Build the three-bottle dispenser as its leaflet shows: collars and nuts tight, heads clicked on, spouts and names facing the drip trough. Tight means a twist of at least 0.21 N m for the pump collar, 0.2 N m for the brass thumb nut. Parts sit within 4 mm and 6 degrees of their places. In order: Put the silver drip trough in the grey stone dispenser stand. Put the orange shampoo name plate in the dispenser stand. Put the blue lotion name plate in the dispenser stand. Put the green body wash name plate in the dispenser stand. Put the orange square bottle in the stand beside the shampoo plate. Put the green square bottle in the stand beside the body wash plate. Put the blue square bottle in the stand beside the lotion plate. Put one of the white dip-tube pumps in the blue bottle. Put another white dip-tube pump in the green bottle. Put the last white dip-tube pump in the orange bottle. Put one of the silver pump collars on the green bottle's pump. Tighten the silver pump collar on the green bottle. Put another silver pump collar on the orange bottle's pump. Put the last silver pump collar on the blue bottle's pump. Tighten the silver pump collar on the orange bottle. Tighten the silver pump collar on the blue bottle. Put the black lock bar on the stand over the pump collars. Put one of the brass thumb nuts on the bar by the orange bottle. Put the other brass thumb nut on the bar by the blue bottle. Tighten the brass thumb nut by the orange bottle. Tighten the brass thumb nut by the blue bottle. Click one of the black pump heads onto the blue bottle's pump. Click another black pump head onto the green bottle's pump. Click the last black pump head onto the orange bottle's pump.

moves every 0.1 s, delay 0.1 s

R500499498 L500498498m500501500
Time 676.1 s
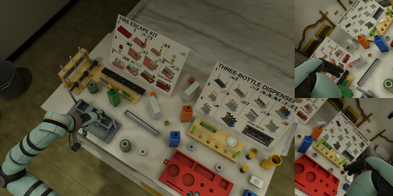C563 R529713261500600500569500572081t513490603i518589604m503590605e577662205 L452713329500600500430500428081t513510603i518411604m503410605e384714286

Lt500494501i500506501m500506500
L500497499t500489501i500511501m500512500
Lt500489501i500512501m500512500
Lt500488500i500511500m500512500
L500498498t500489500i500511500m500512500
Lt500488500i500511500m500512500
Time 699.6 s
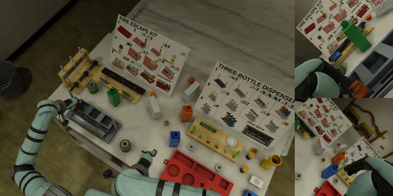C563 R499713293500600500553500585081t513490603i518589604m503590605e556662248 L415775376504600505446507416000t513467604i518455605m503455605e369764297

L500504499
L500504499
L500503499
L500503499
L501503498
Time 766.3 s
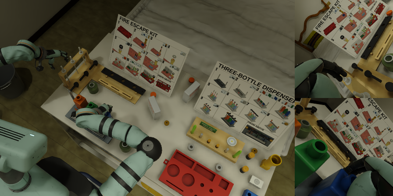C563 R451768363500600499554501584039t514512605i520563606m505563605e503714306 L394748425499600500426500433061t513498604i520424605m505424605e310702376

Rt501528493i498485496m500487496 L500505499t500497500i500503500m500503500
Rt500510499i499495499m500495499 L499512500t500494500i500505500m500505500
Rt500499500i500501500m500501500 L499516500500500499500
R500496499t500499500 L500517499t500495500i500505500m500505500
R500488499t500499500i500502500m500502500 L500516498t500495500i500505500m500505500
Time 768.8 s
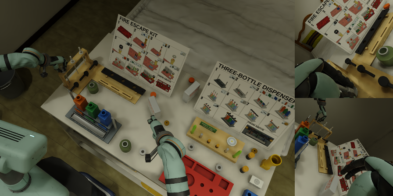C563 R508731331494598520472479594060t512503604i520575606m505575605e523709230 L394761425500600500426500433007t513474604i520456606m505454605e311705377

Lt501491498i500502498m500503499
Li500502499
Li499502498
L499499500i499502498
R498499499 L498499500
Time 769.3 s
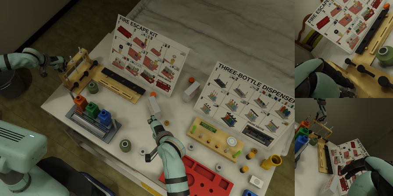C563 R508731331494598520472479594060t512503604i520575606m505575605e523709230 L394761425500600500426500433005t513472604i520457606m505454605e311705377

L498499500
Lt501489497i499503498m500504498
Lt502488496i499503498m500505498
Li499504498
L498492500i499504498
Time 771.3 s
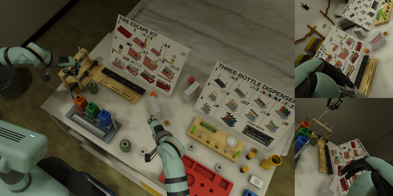C563 R508731331494598520472479594060t512503604i520575606m505575605e523710230 L425721391500600501410501456005t514471604i520455605m505453605e329693383

L543500452500510499500
L542502453500510499500
L537504459500511499500
L527506468500511499500
L516505480500508499500
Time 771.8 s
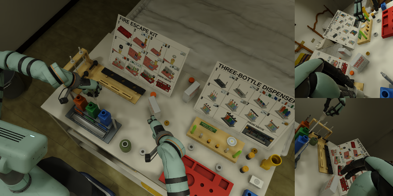C563 R508731331494598520472479594060t512503604i520575606m505575605e523710230 L449723365501600502403501476004t514471604i520455605m505454605e357690386

L505502492500504499500
hold
hold
hold
hold
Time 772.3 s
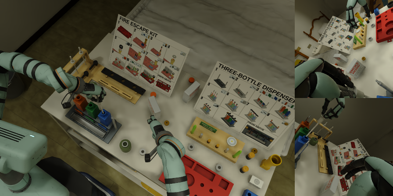C563 R508731331494598520472479594060t512503604i520575606m505575605e523710230 L451724363501600502402502479004t514471604i520455605m505454605e359690386

L499499499502500500500
L499498499504500501500
L499498498505500501500
L499500498
L498502500
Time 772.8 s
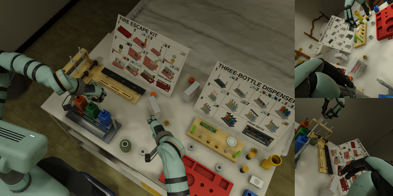C563 R508731331494598520472479594060t512503604i520575606m505575605e523710230 L451724363500600508402502479004t514471604i520455605m505454605e361689386

L498504500501500500500
L498504500
L498504500
L498504499
L499503499
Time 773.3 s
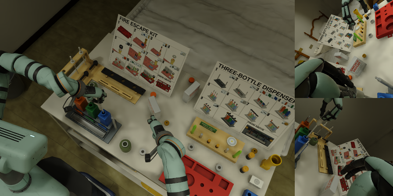C563 R508731331494598520472479594060t512503604i520575606m505575605e523710230 L451727363500600509402502479004t514471604i520455605m505454605e361690386

L499503500
L498503500t499490497
hold
hold
L499498499
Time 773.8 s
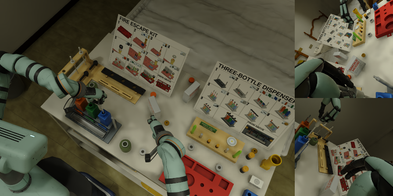C563 R508731331494598520472479594060t512503604i520575606m505575605e523710230 L451729363500600508402502479005t514471604i520455605m505454605e361691387

hold
L499507499
L498521500
L498530500
L498533500
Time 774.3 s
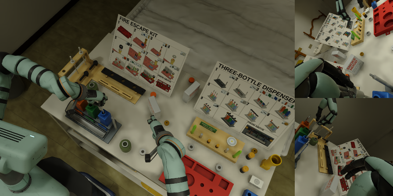C563 R508731331494598520472479594060t512503604i520575606m505575605e523710230 L451737363500600509402502479005t514471604i520455605m505454605e361696388

L498528499
L498521499
L498517499
L499515499
L499515500
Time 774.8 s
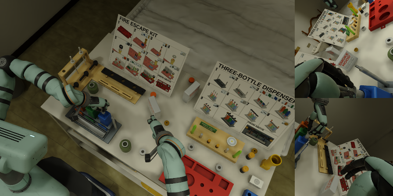C563 R508731331494598520472479594060t512503604i520575606m505575605e523709230 L451750363500600508402502479005t514471604i520455605m505454605e362703390

L498514500
L498511499
hold
hold
hold
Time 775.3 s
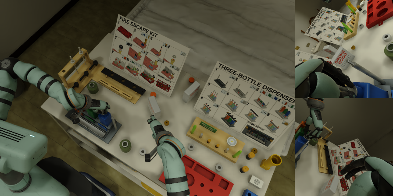C563 R508731331494598520472479594060t512503604i520575606m505575605e523710230 L451755363500600508402502479005t513471604i520455605m505454605e362707390

Lt499492498i499504499m500504498
Lt500497499i500501499m500502499
Lt500501500i500499500m500499500
L499496500t500501500m500499500
L499487500t500502500i500498500m500498500
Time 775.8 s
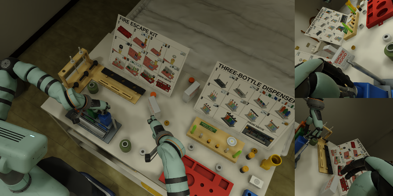C563 R508731331494598520472479594060t512503604i520575606m505575605e523710230 L451755363500600508402502479008t513473604i521454605m505452605e362706390

L498476500t500502500i500497500m500498500
L496471503t500506500i500492500m500493500
L493471509499500500500t500511500i500486500m500488500
L484479524t500513500i500484500m500485500
L474489539498500500500t499509500i499488500
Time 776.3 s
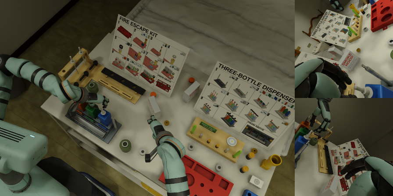C563 R508731331494598520472479594060t512503604i520575606m505575605e523709230 L449743366500600508402502479024t513480605i521444605m505443606e359700389

L468494548t499504500
L466497552499500500500
L466499553499500501500
L466500553499499501500
L466501553499499500500
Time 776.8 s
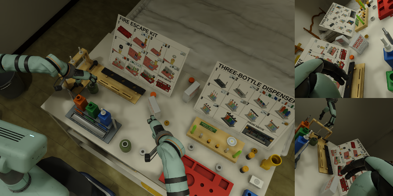C563 R508731331494598520472479594060t512503604i520575606m505575605e523710230 L431741394500600504402501479039t512487605i520435605m505435606e337703388

L466502553499500500500
L466504553
L466505553500500501500
L467505551499500501500
L469507548
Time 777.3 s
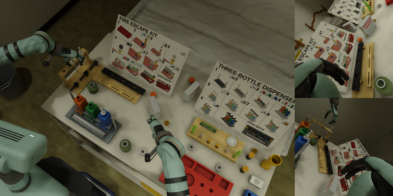C563 R508731331494598520472479594060t512503604i520575606m505575605e523710230 L413743424500600502402500479039t512487605i520435605m505435606e326708386

L476509538500500500500
L483510525499500500500
L491506512
L497501503
L500498499
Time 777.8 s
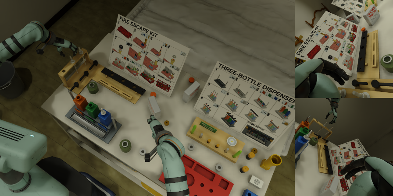C563 R508731331494598520472479594060t512503604i520575606m505575605e523709230 L403748439500600499402500479039t512487605i520435605m505435606e327712387

hold
hold
hold
hold
L501498498
hold
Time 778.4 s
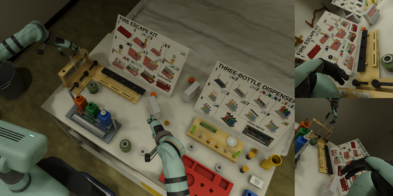C563 R508731331494598520472479594060t512503604i520575606m505575605e523710230 L404748439500600500402500479039t512487605i520435605m505435606e327712387

hold
hold
L499506500t500494500i500505500m500505500e501500500
L499513500
L500515500i500505500m500505500
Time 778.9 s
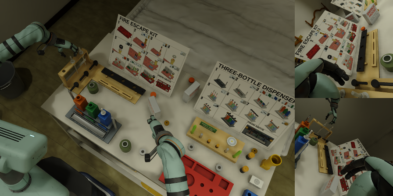C563 R508731331494598520472479594060t512503604i520575606m505575605e523710230 L404751439500600500402500479033t513483605i520438605m505438606e327712387

L500516500t500495500i500505500m500506500
L499516499t500496500i500505500m500506500
L499515499t500496500i500505500m500506500
L499511499t500495500i500505500m500506500
L499507499t500495500i500505500m500506500
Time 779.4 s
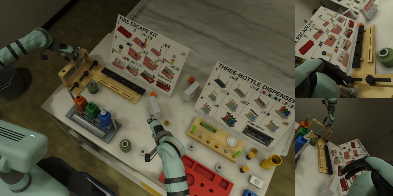C563 R508731331494598520472479594060t512503604i520575606m505575605e523710230 L404760440500600500402500479019t513477605i520445605m505446606e327716387

Lt500495500i500505500m500506500
Lt500495500i500506500m500506500
Lt500495500i500506500m500506500
Lt500495500i500506500m500506500
Lt500500499i500505500m500501499
